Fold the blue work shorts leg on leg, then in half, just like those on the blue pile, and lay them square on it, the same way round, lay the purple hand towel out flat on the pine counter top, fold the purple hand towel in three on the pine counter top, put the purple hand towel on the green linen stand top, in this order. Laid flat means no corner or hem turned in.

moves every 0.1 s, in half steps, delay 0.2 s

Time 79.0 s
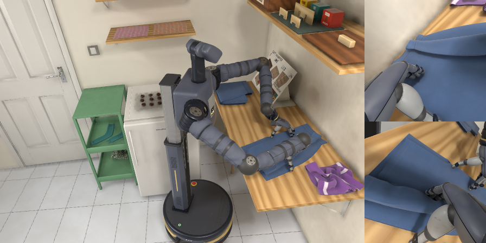C536 R618769510504598483477517596096t515488623i521606624m504606625r487607621l472603603e556719462 L631772568502600500400502507096t516511622i521394624m504394626r488393622l472397603e609686642

hold
Rm499498501
hold
hold
hold
hold
Lm500501501
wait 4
Rm500498500
hold
hold
hold
R504502499
hold
hold
Lm501502500
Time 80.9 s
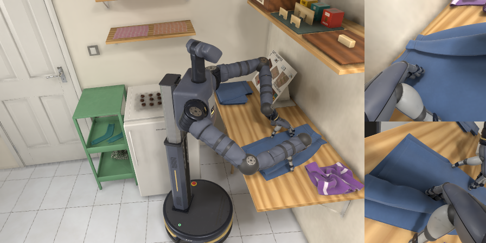C536 R618769510504599483476517596096t515488623i521606624m504607625r487607621l472603603e556719462 L631772568502600500400502507096t515510623i521394624m504393625r488393622l472397603e609686642

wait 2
R507502488
R512502476
R517504469m499497501
R515504469
R515502469 Lm500502501
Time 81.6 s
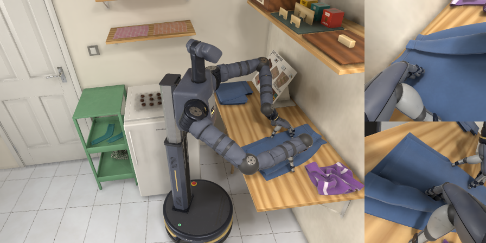C536 R620769508504599483476517596096t515488623i521606624m504607625r487607621l472603603e556718462 L631772568502600500400502507096t515510623i521394624m504393625r488393622l472397603e609686642

R515502469m500496501
R515504469m500496501
R515504471m500496501
R515502471
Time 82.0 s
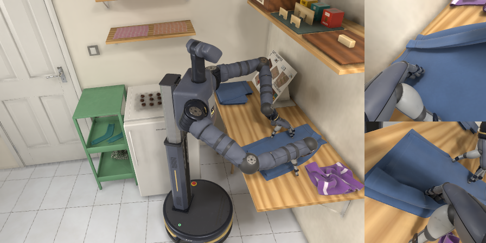C536 R622769501504599484477517596096t515488623i521606624m503607625r487607621l472603603e557717462 L631772568502600500400502507096t515510623i521394624m504393625r488393622l472397603e609686642

R515502469
R515502469
R515502471m501496500
R515502471
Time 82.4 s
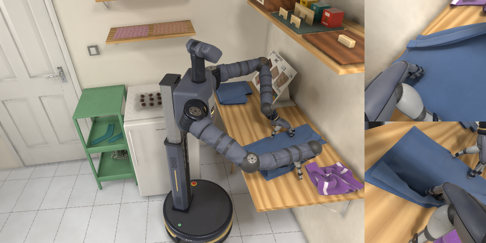C536 R625769495504599484476517596096t515488623i521606624m503606626r487607621l472603603e558716462 L631772568502600500400502507096t515510623i521394624m504393625r488393622l472397603e609686642

R515500471
R515500471m500499500
R515498471m500501500
R516498473m500503500
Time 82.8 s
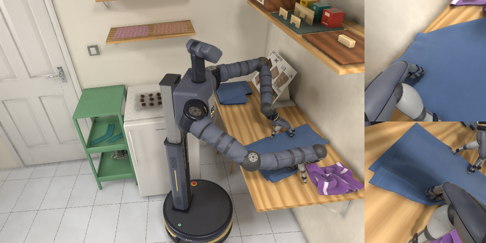C536 R628769489504599483477517596096t515488623i521606624m504603625r487607621l472603603e559714463 L631772568502600500400502507096t515510623i521394624m504393625r488393622l472397603e609686642

R514496474
R513496472m500501500
R513494472
R510498483
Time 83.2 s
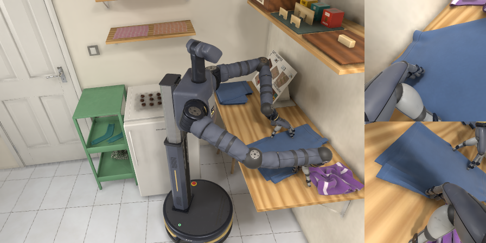C536 R631768483504599483477517596096t515488623i521606624m504606625r487607621l472603603e561712465 L631772568502600500400502507096t515510623i521394624m504393625r488393622l472397603e609686642

R505500495
Lm500503500
hold
hold
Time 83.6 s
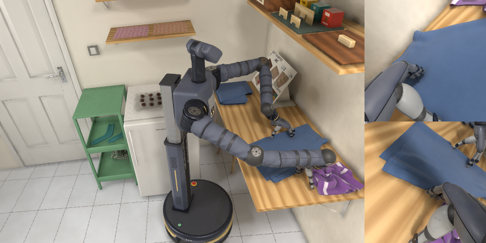C536 R632767479504598483477517596096t515488623i521606624m504606625r487607621l472603603e563710467 L631772568502600500400502507096t515510623i521394624m504393625r488393622l472397603e609686642

R502478501 L499490502
R501454504500502500500e498476486 L497472503
R502442506502514499500 L496458501m500501501
R498444507504526499500 L496452501t500503500m500498500
R498446509506532498500 L492454500500496500500t500504500
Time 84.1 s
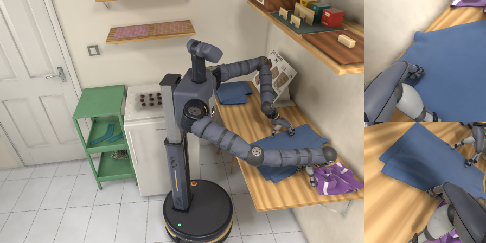C536 R633762479504598483477518596096t515488623i521606624m504606625r487607621l472603603e563708465 L631769568501600500400501507096t515508623i521394624m504396625r488393622l472397603e609685643

R499450513506532498500 L492456500500492500500e497472497
R502456516506532498500 L492456500500490500500t500501500
R501458518506532498500 L490458501500490500500
R499458521505534497500 L488458501501490502500
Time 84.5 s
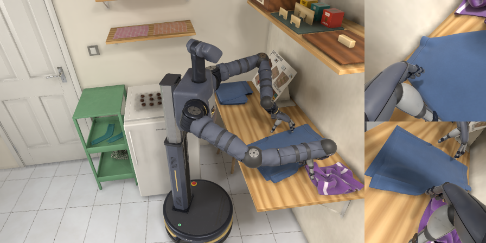C536 R632751481502599486498515599096t515488623i521606624m504606625r487607621l472603603e559706459 L630759569502600500400502504096t515512623i521394624m504394625r488393622l472397603e608679644

R498460523505534497500 L486458502501490502500
R498464525506532498500 L484458502500488500500
R499466529506532498500 L482460501500488500500
R500468533506532498500e486492485 L482462501500490500500e497474495
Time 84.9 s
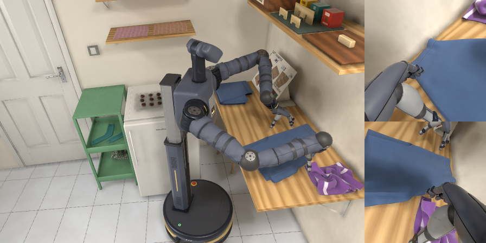C536 R633742486500599489523511597096t515488623i521606624m504606625r487607621l472603603e555705454 L627750569501600500400501497096t515512623i521394624m504394625r488393622l472397603e607674644

R501470535506532498500 L480462503501490502500e495472495
R500472537506532498500 L478460502501490502500
R498476540506532498500 L476462502500490500500
R499478542505532497500 L476464502500490500500
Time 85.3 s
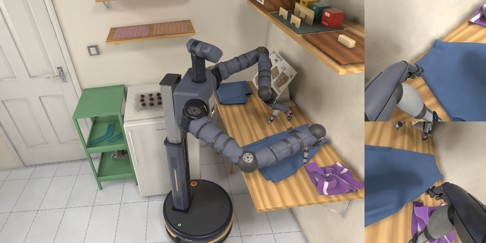C536 R633735493499600493545507589096t515488623i521606624m504606625r487607621l472603603e552704452 L623742569501600500401501489096t515512623i521394624m504394625r488393622l472397603e607669643

R500480546505532497500 L474464503501490502500
R499482550506532498500 L472464503501490502500
R498484548506530498500 L472466503500490500500
R499490529504520499500 L482478501
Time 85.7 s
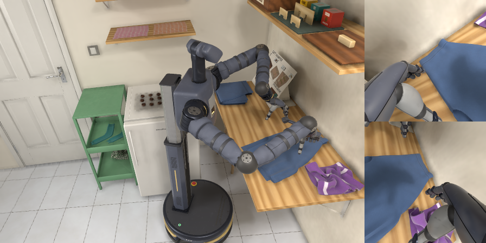C536 R632730501500600497563503578096t515488623i521606624m504606625r487607621l472603603e551704451 L619735570501600500402501482096t515512623i521394624m504394625r488393622l472397603e606665642

R501498510
hold
R500502500
R493504498 L497504497
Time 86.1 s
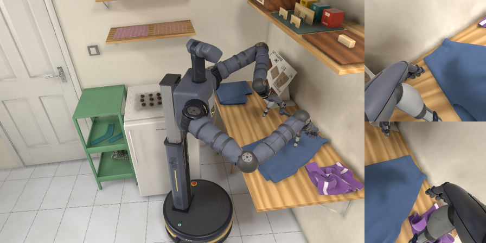C536 R632728509500600500576500565096t515488623i521606624m504606625r487607621l472603603e552703451 L614729570501600499403500476096t515512623i521394624m504394625r488393622l472397603e605663641

R466522488501500498500e464512472 L482524480500496500500
R437544480505500495500e434524453 L467546461500490500500
R424556472505500495500 L460556451502488499500e521516409
R429556473505500495500 L462554450502488499500e518522410
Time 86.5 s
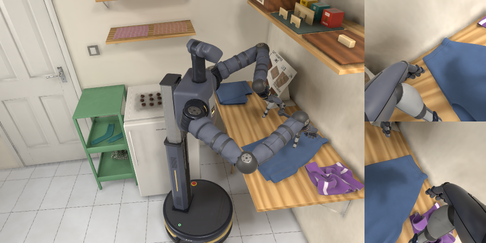C536 R630730508501600500576499565096t515488623i521606624m504607625r487607621l472603603e549704449 L613731569500600499403500475096t515512623i521394624m504394625r488393622l472397603e606663638

R439554479505500495500 L466554459502488499500
R444554486505500497500 L471554468500488500500
R449552489505500497500 L474554472500490500500
R455552485505500495500 L476552473500490500500
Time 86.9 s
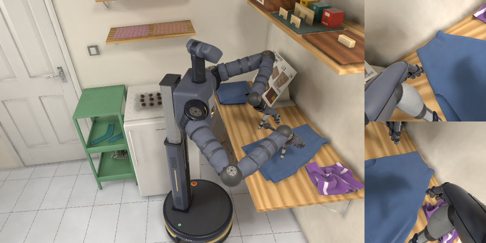C536 R615742503506600504576493565096t515488623i521606624m504607625r487607621l472603603e532710440 L605743558501600501406501467096t515512623i521394624m504394625r488393622l472397603e610668620

R461552486505500495500 L479552475500488500500
R468550488505498495500 L482550478499490498500
R475548492503498497500 L488550485499494498500e496534460
R480548495 L491548490e496526470
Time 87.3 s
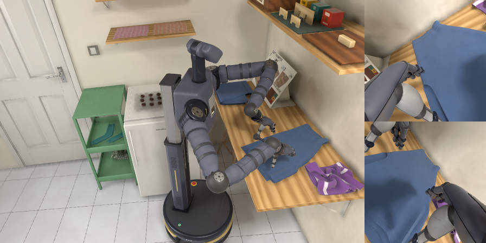C536 R605753500509599507575488565096t515488623i521606624m504607625r487607621l472603603e518714435 L600754553501600501409501459096t515512623i521394624m504394625r488393622l472397603e611678607

R487548497 L494546493
R493546498 L495544495
R498528499 L498528499
hold
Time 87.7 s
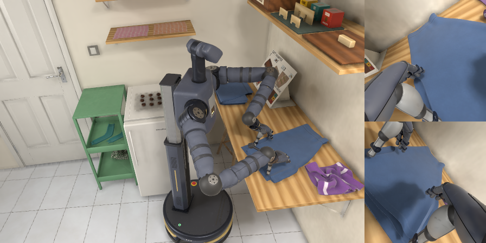C536 R601763499510599509575486565096t515488623i521606624m504607625r487607621l472603603e512716435 L597765550502600501410502456096t515512623i521394624m504394625r488393622l472397603e611684600

R498500501 L500500500
hold
hold
hold
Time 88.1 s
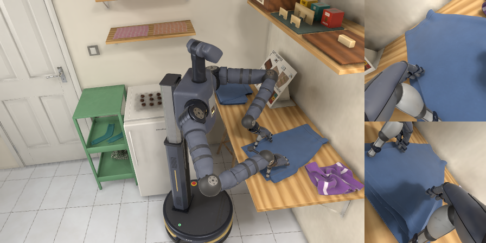C536 R600767499510599509575486565096t515488623i521606624m504607625r487607621l472603603e512717435 L597768550501600501410502456096t515512623i521394624m504394625r488393622l472397603e610687600

hold
R499498502
hold
R500498500
hold
